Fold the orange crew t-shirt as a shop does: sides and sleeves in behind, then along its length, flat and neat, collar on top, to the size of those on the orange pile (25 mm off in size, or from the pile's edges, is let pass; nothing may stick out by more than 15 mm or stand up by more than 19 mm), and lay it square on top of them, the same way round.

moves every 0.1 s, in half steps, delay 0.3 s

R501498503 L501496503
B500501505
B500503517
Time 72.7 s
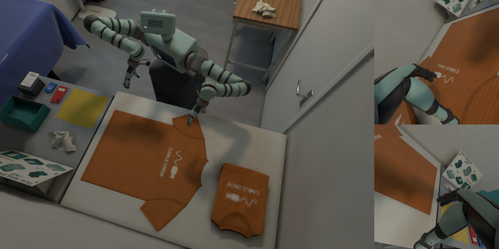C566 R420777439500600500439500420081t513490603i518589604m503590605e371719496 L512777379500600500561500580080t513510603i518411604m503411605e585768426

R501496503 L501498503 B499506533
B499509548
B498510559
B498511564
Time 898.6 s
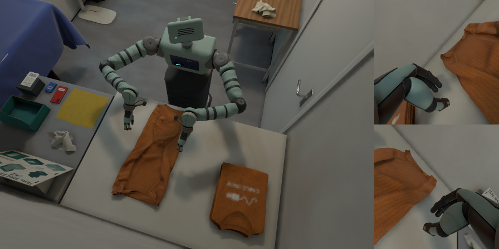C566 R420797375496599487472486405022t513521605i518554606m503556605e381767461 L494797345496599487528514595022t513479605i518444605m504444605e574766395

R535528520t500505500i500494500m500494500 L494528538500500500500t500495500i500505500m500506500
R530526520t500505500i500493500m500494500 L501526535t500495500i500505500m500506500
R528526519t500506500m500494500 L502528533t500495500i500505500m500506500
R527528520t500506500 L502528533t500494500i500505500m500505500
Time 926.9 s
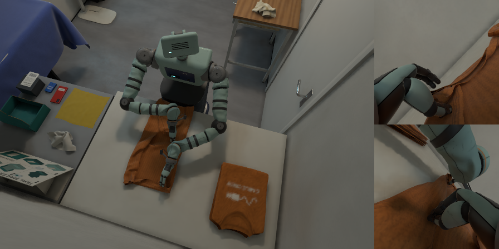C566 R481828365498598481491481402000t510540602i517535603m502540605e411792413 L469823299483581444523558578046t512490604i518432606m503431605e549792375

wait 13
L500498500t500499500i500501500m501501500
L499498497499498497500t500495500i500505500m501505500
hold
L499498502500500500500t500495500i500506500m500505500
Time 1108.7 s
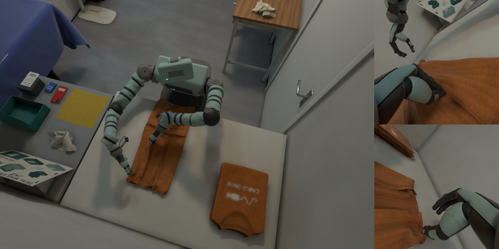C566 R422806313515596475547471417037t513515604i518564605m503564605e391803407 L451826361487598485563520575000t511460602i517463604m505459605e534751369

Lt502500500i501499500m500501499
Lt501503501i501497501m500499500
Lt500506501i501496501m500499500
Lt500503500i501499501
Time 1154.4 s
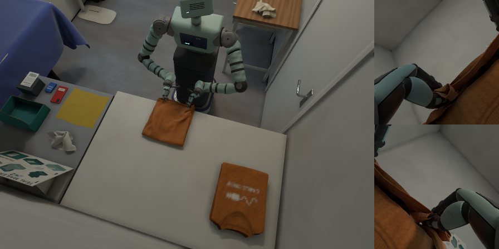C566 R465824437482537409494407464000t512530605i518541605m503542606e419830537 L506824425465536414513593533000t513472605i519459605m507460606e591802453

L501498505
hold
hold
hold
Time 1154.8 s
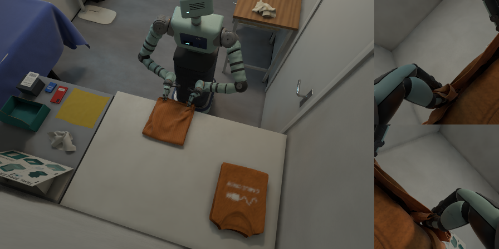C566 R465824439482537409494407464000t512530605i518541605m503542606e419830538 L506824426465536414513593533000t513472605i519459605m507460606e592803454

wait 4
R505498507498500499500 L506498506
R507500511 L507500511500502500500
R508502514 L505500515
R505502515 L505502515
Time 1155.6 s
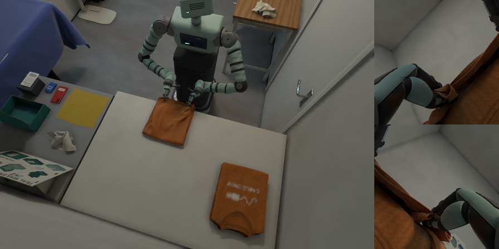C566 R465824439482536409494407464000t512530605i518541605m503542606e419830538 L506825427465536414513593533000t513472605i519459605m507460606e592803454

R504502514 L504502514
R502502513 L503500511
R502500508 L502500508
hold
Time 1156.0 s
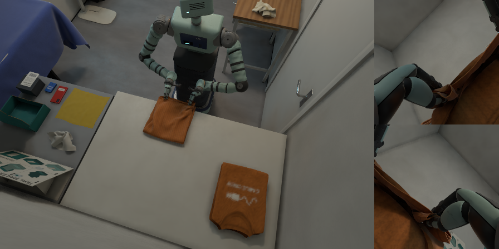C566 R467825442482536408493407465000t512530605i518541605m503542606e420831540 L508825429464536414514593533000t513472605i519459605m507460606e593804455

hold
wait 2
R501496503t503523490i498486493m501493495 L501494503t502477490i497514493m497506495
R501494503t501507497i500503500m500506499 Lt501493497i499498499m497493499
R500492504t500489500i500519501m500516500 L501492505500498500500t500510499i500482501m498479500
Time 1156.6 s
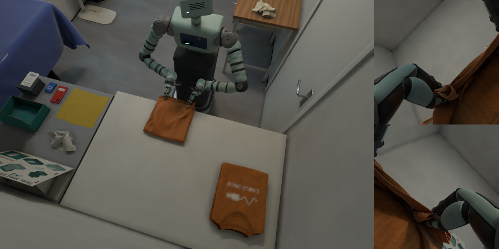C566 R467826443482536408493407465000t512530605i518541605m503542606e420831541 L508826430464536414514593533000t513472605i519459605m507460606e594805456

R500492504t500483500i500522500m499519500 L501490505t501516500i500479501m500476500
R501490503t500479499i499523498m500517499 L501490503t501519500i499476499m500481500
R502490504t500489499i500511499m500511499 L501490503t500511500i499488499m500491499
R501492505 L501492505t500504500
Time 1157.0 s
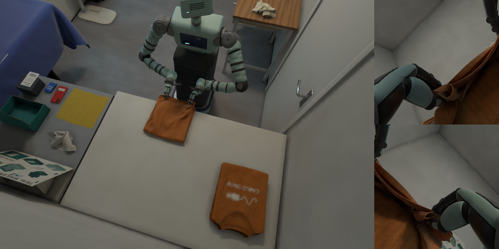C566 R467825443482536408493407465005t512530604i518547606m504548606e420831541 L508825431465536414514593534005t512471604i518454605m504452605e594805456

R501492505 L501492505i500501500
R502492508497500501500i500499500 L502494508497500501500t500499500i500501500
R504496514496500500500e499498502 L504496514495500501500e498498499
R505498519495500501500e500498504 L505498519495500501500
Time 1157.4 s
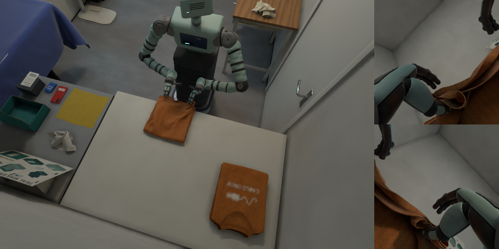C566 R467824444482536408493407465041t512512604i518567605m504565605e420831541 L508824432465536414514593534041t513488604i518433605m504434605e594805456

R506500522492502502500e501502510 L506500522494500503500
R508502526492502502500 L507502525494498503500
R509504528493504500500 L509504528492496502500
R509506533490506501500 L511506534491496504500
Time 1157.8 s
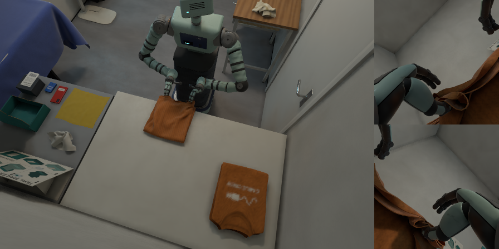C566 R468823447482533407494405468041t512512604i518566605m504566605e420831542 L509823435464533413513594531040t513487604i518434605m504434605e594805456

R511510536489506503500 L509510537491496504500
R513514537490504501500 L509514540489494503500
R511514536492504502500 L510514538489494503500
R508508523495504501500 L508508523
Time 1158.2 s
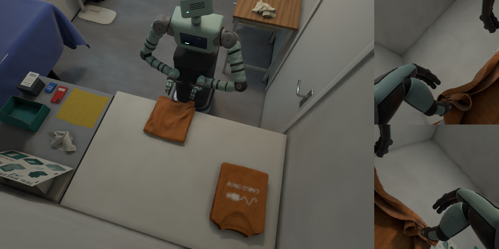C566 R470825453478526406494403475041t512512604i518566605m504566605e422833546 L511825441466527410509596525040t513487604i518434605m504434605e594810460

R502502508497502501500
hold
hold
hold
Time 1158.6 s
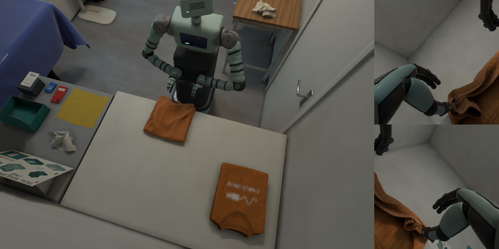C566 R472827459475521405495402480041t512512604i518566605m504566605e425835551 L513827447468521408507598520040t513487604i518434605m504434605e594817465

hold
hold
hold
hold
